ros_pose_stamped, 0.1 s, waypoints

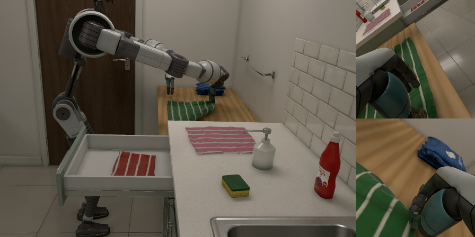R 866 133 841, 1 2 -100, 16 99 2, 0, tips 22 51 150, 30 70 153, 6 71 153. L 561 194 903, 0 -4 -100, 13 99 -3, 45, tips 21 -25 153, 30 -90 155, 6 -91 154. Base. Camera 31 -2035 1503, 25 91 -33, 97 -25 5
right_pose: {position: {x: 0.8663, y: 0.1328, z: 0.8407}, orientation: {x: 0.079, y: 0.997, z: 0.009, w: 0.003}}
right_gripper: {position: 0.0000}
right_thumb: {thumb_x: 0.0220, thumb_y: 0.0506, thumb_z: 0.1505}
right_index: {index_x: 0.0300, index_y: 0.0700, index_z: 0.1527}
right_middle: {middle_x: 0.0058, middle_y: 0.0710, middle_z: 0.1529}
left_pose: {position: {x: 0.5609, y: 0.1935, z: 0.9027}, orientation: {x: 0.065, y: 0.998, z: -0.017, w: 0.003}}
left_gripper: {position: 0.0452}
left_thumb: {thumb_x: 0.0214, thumb_y: -0.0250, thumb_z: 0.1531}
left_index: {index_x: 0.0300, index_y: -0.0903, index_z: 0.1548}
left_middle: {middle_x: 0.0059, middle_y: -0.0909, middle_z: 0.1544}
base: {forward: 0.0000, left: 0.0000, turn_left: 0.000}

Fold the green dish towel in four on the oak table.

right_pose: {position: {x: 0.8631, y: 0.1359, z: 0.8407}, orientation: {x: 0.079, y: 0.997, z: 0.009, w: 0.003}}
right_gripper: {position: 0.0008}
right_thumb: {thumb_x: 0.0220, thumb_y: 0.0534, thumb_z: 0.1495}
right_index: {index_x: 0.0299, index_y: 0.0680, index_z: 0.1519}
right_middle: {middle_x: 0.0058, middle_y: 0.0708, middle_z: 0.1524}
left_pose: {position: {x: 0.5646, y: 0.1987, z: 0.8897}, orientation: {x: 0.058, y: 0.998, z: -0.015, w: 0.002}}
left_gripper: {position: 0.0454}
left_thumb: {thumb_x: 0.0215, thumb_y: -0.0250, thumb_z: 0.1531}
left_index: {index_x: 0.0301, index_y: -0.0914, index_z: 0.1545}
left_middle: {middle_x: 0.0059, middle_y: -0.0911, middle_z: 0.1543}
base: {forward: -0.0006, left: 0.0000, turn_left: 0.000}
